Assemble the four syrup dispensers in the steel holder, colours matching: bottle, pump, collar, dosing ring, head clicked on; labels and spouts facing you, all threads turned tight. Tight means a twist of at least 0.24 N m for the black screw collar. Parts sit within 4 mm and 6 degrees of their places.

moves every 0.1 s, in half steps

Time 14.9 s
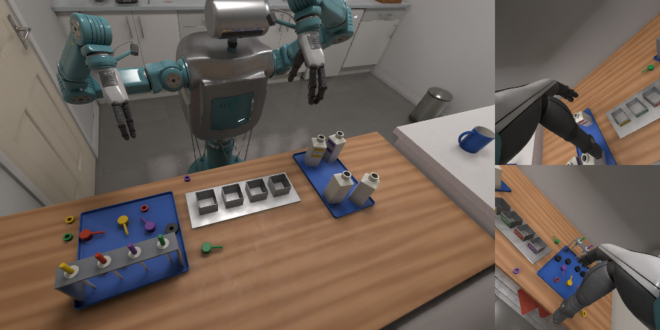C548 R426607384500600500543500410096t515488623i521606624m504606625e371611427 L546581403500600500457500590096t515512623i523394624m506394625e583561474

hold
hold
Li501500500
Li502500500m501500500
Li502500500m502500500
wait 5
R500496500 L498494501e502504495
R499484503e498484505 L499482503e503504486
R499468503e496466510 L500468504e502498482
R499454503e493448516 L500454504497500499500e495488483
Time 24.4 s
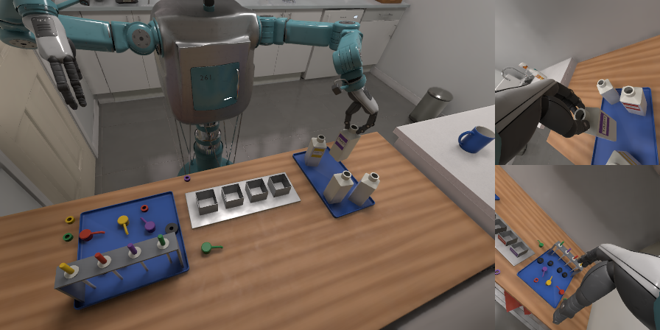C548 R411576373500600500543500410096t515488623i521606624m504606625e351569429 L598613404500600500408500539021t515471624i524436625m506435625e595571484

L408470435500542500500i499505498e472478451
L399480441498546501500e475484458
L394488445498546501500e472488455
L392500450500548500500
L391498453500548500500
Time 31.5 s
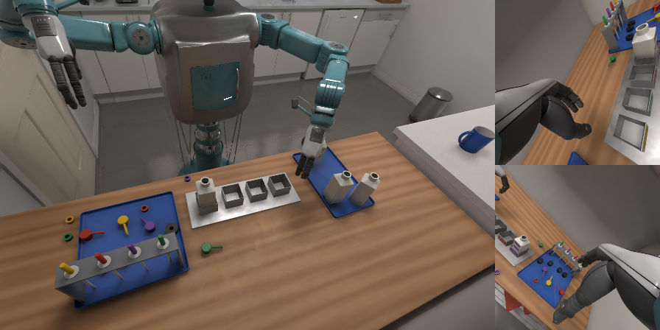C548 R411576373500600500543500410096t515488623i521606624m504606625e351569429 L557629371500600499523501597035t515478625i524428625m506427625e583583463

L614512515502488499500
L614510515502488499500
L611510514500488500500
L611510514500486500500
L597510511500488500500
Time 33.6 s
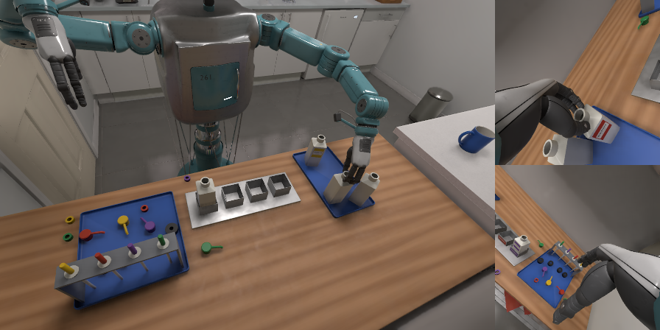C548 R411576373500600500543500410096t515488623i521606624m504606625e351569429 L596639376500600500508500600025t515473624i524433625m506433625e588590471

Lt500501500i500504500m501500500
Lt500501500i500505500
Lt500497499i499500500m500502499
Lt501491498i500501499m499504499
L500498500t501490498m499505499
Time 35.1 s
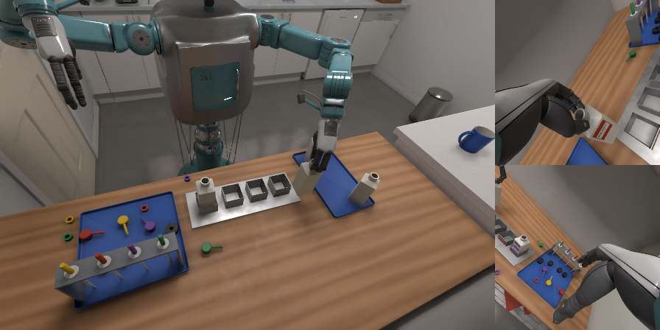C548 R411576373500600500543500410096t515488623i521606624m504606625e351569429 L559622370500600500505500600021t515471624i523436625m506435626e583579463

L386490483501496504500e458484459
L386492483502498506500e450482455
L386496485504498509500
L386500485504496511500
L389506486507496512500
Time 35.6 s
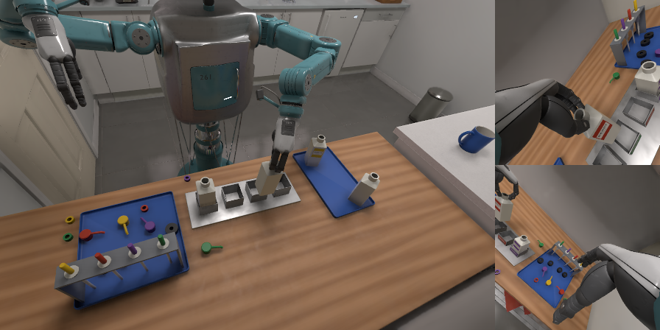C548 R411576373500600500543500410096t515488623i521606624m504606625e351569429 L528620366494600503502497600021t515471624i523436625m506435626e569577452

L393508486508498514500
L421508490506500515500
L451508496505500513500
L473508498504500511500
L480506499503500507500
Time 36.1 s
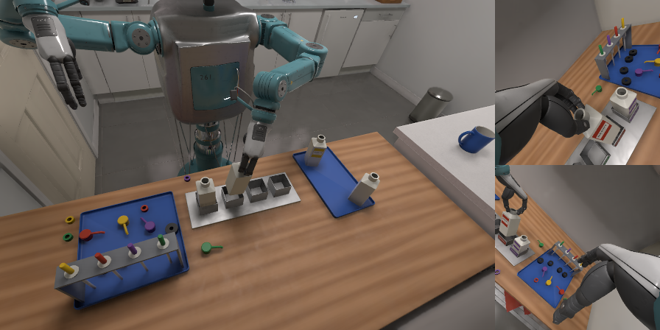C548 R411576373500600500543500410096t515488623i521606624m504606625e351569429 L509622365484598508501492600021t515471624i523436625m506435626e558579445

L488504498e495496498
hold
Lt500489497m500507497
hold
hold
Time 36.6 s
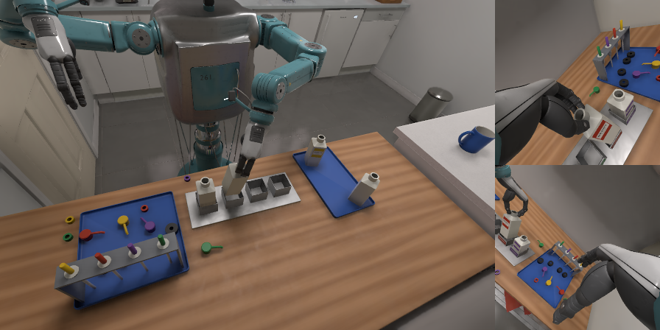C548 R411576373500600500543500410096t515488623i521606624m504606625e351569429 L507623364482598509502491600021t515471624i523436625m507435625e558579445

hold
L499512503496500500500
L501522504493500498500
L514518497495500498500
L522510491
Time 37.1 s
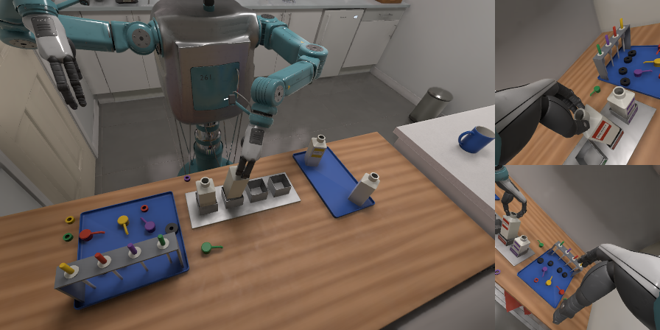C548 R411576373500600500543500410096t515488623i521606624m504606625e351569429 L508626364483598506502494600021t515471624i523436625m507435625e560581446

L507512497494500491500
L482522509492500484500
L465530516490500480500
L465534516490500480500
L471536514492500484500
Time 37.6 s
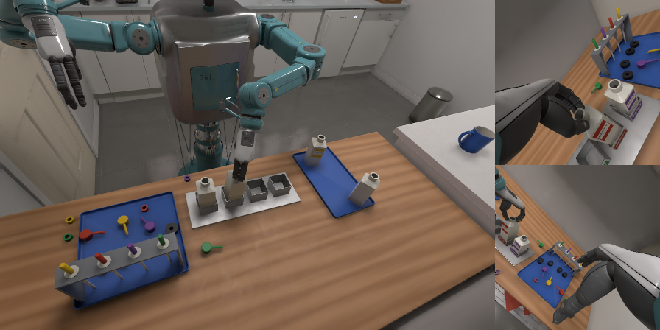C548 R411576373500600500543500410096t515488623i521606624m504606625e351569429 L505632366496600499501501600021t515471624i523436625m507435625e558581445

L480534510495500487500
L491524504
L496516501
hold
hold
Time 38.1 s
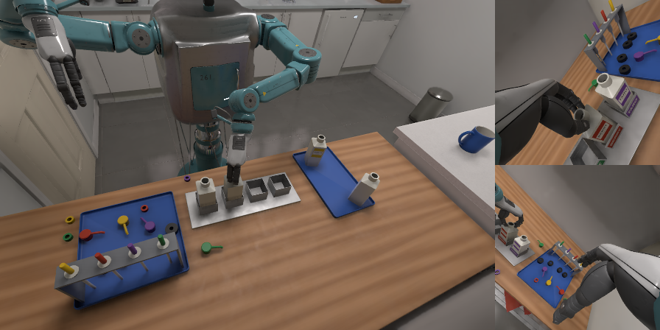C548 R411576373500600500543500410096t515488623i521606624m504606625e351569429 L503638367501600497501503600021t515471624i523436625m507435625e555583444

hold
Lt500492498i500504499m500505498
L500500500t500497500i500501500m500502500
L500498500t500501500i500499500m500499500e500492500
L500496500
L500484500i500499500
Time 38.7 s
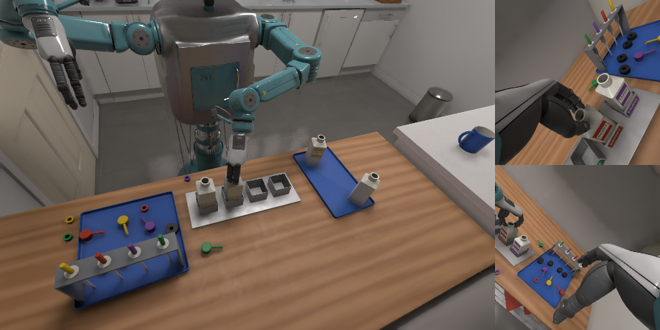C548 R411576373500600500543500410096t515488623i521606624m504606625e351569429 L502638367501600497501503600024t515473624i524434625m507434626e555582444

L508468499t500501500i500498500m500499500
L543454505500496500500t500505500i500495500m500495500
L581450509503492501500t500507500i500494500m500493500
L605462510503488501500t500505500i500496500m500495500e564476537
L614480511500486500500t500502500m500498500e563484540
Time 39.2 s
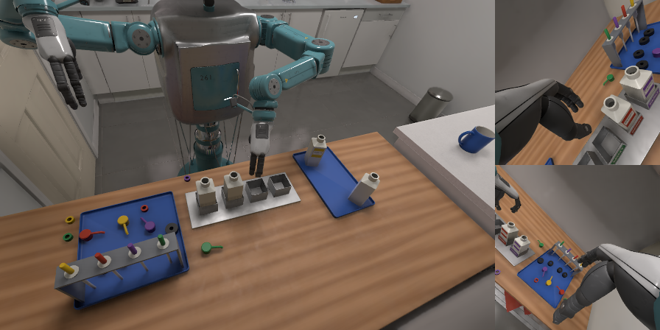C548 R411576373500600500543500410096t515488623i521606624m504606625e351569429 L517627368501600498496502600036t515479624i524429625m507428626e565577449

L617492512500486500500e563494544
L617496512503488501500e556500543
L617500512503488501500t500499500e552504544
L618504509502486499500e545506543
L618506509502486499500e540508542
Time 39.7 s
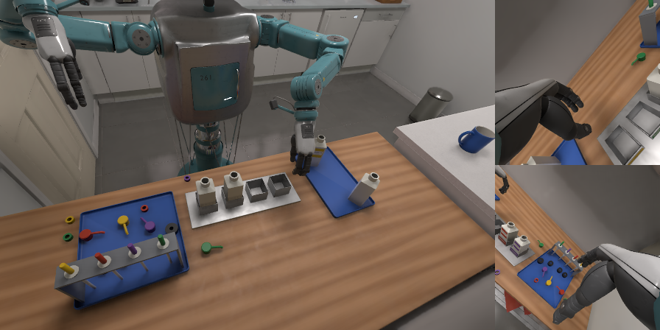C548 R411576373500600500543500410096t515488623i521606624m504606625e351569429 L552627372501600499482501598035t515478624i524428625m507427626e580577460

L616506510500488500500e534504538
L616508510500488500500
L618508509500486500500
L615512508503486501500
L615512508503488501500
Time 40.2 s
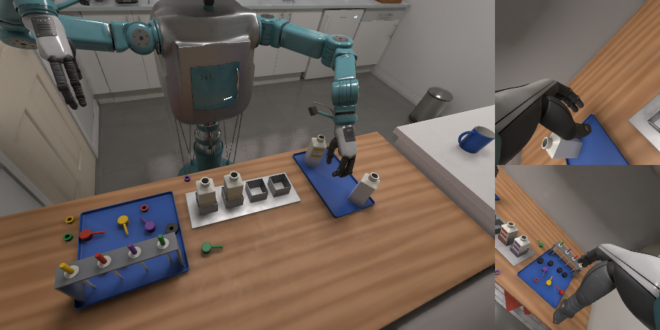C548 R411576373500600500543500410096t515488623i521606624m504606625e351569429 L583629374500600500471500596035t515478624i524428625m507427626e588580469

L617512508500488500500
L617512508500486500500
L617514508500486500500e498508494
L610514506499488498500e492506486
L583510504499490498500
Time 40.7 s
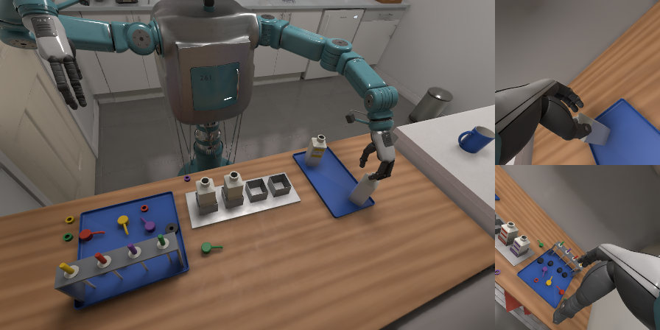C548 R411576373500600500543500410096t515488623i521606624m504606625e351569429 L613633376500600500460500592035t515478624i524428625m507427626e588583469

L550506502
L530504501499496498500
L522502502
hold
L502500499
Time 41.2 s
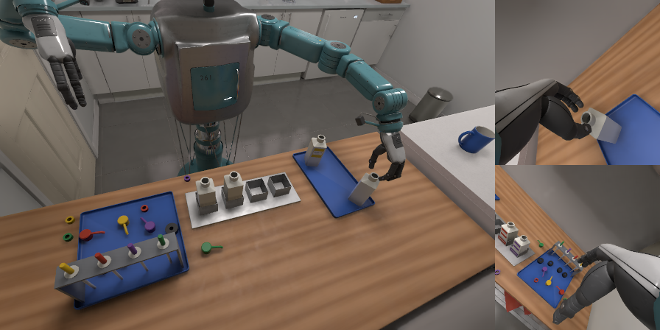C548 R411576373500600500543500410096t515488623i521606624m504606625e351569429 L620633377500600500458500591035t515478624i524428625m507427626e586584467

hold
hold
L502512499
L502524499t500499500m500501500
L500526500501498502500t500495499i500502500m500503499
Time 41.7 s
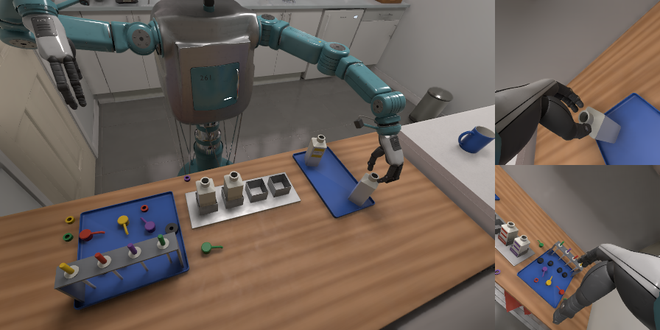C548 R411576373500600500543500410096t515488623i521606624m504606625e351569429 L620637376500600500458500591035t515478624i524428625m507428626e585585466

L500522500t500498500m500503500
L499514498500500500500t500495500i500505500m500505500
L499510498i500505500m500505500
Lt500496500i500505500m500505500
Lt500496500i500505500m500505500
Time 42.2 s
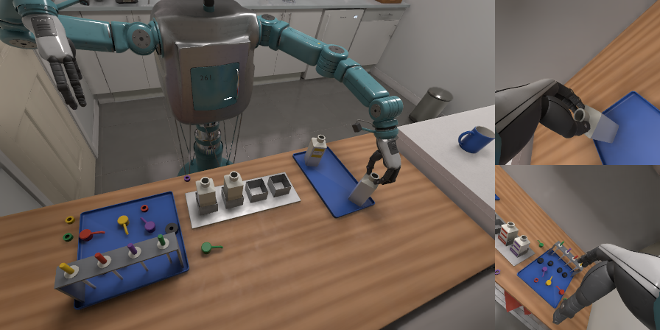C548 R411576373500600500543500410096t515488623i521606624m504606625e351569429 L620639376500600500457500590024t515473625i524435625m507434626e585587466

Lt500501500i500505500m499500500
Lt500498499i500501499m500502499
Lt501492498i499502499m500503498
Lt501488497i499503499m500505498
L500498500t501491498
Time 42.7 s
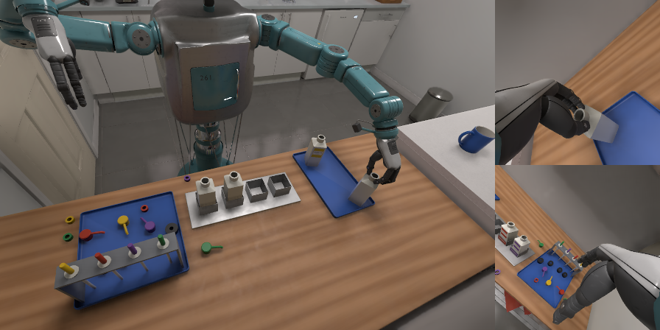C548 R411576373500600500543500410096t515488623i521606624m504606625e351569429 L620639376500600500457500590022t515472624i524436625m507435625e585587466

L498486501500498500500
L492472501500496500500
L458454502500484500500t500491498
L421442501500472500500
L396448503500466500500e508452514
